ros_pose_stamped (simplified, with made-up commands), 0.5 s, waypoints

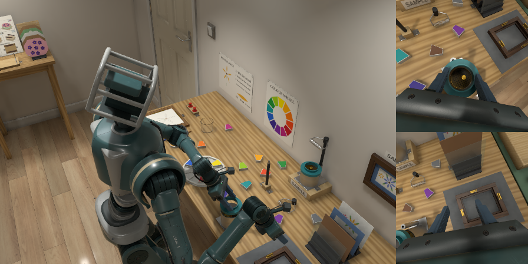R 392 -440 170, 51 -8 -86, -13 -99 1, 60. L 355 -188 117, 41 -38 -83, -68 -73 0, 60. Base. Camera -235 -1057 1265, 37 71 -60, 87 -48 -4
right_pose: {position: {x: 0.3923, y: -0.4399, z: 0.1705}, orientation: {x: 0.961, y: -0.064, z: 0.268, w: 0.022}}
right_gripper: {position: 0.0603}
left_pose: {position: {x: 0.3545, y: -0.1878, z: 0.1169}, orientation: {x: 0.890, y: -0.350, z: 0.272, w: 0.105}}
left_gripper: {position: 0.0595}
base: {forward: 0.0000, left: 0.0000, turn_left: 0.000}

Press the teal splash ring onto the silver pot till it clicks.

right_pose: {position: {x: 0.3924, y: -0.4399, z: 0.1704}, orientation: {x: 0.961, y: -0.064, z: 0.268, w: 0.022}}
left_pose: {position: {x: 0.3491, y: -0.1951, z: 0.1148}, orientation: {x: 0.889, y: -0.353, z: 0.272, w: 0.108}}
left_gripper: {position: 0.0465}
base: {forward: -0.0001, left: 0.0000, turn_left: 0.000}
